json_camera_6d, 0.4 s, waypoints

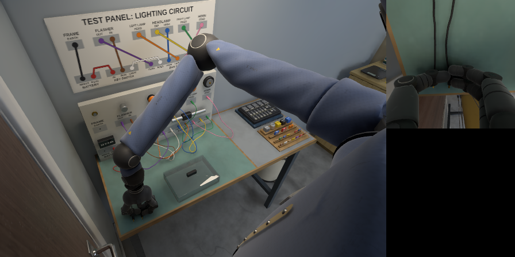R -224 358 942, -5 74 67, 93 -21 30, 0, tips 0 -12 158, 15 5 158, -15 11 160. Base. Camera 912, 3 -74 -68
{"arm": {"position": [-0.224, 0.358, 0.942], "rotation": [-0.363, -0.636, 0.681, 0.931, -0.208, 0.302], "gripper": 0.000, "thumb": [0.000, -0.012, 0.158], "index": [0.015, 0.005, 0.158], "middle": [-0.015, 0.011, 0.160]}, "base": [0.000, 0.000, 0.000]}

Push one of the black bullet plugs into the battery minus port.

{"arm": {"position": [-0.221, 0.363, 0.947], "rotation": [-0.363, -0.636, 0.681, 0.931, -0.224, 0.287], "gripper": 0.000, "thumb": [0.000, 0.012, 0.140], "index": [0.015, -0.011, 0.146], "middle": [-0.015, -0.012, 0.146]}, "base": [0.000, 0.000, 0.000]}
